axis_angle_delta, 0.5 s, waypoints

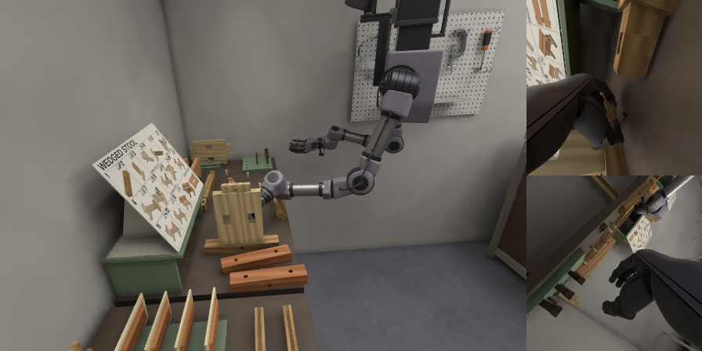R 513 -172 921, 100 -5 5, 6 100 -4, 36, tips 15 21 124, 23 73 126, 5 73 125, -13 73 122, -33 73 109. L 515 532 820, -16 66 -73, -92 -37 -14, 11, tips 15 -28 108, 22 -65 110, 5 -43 74, -11 -40 66, -27 -38 60. Base. Camera 141 1292 1416, 33 -85 -40, -94 -33 -5

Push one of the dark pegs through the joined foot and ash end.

right position: 0.0 0.0 0.0; gripper: 3.6; thumb: 0.0 0.0 0.0; index: 0.0 0.0 0.0; middle: 0.0 0.0 0.0; ring: 0.0 0.0 0.0; little: 0.0 0.0 0.0
left position: -0.2 0.9 -1.6; rotation: -0.22 -0.87 -0.43 0.1; gripper: 1.1; thumb: 0.0 0.0 0.0; index: 0.0 0.0 0.0; middle: 0.0 0.0 0.0; ring: 0.0 0.0 0.0; little: 0.0 0.0 0.0
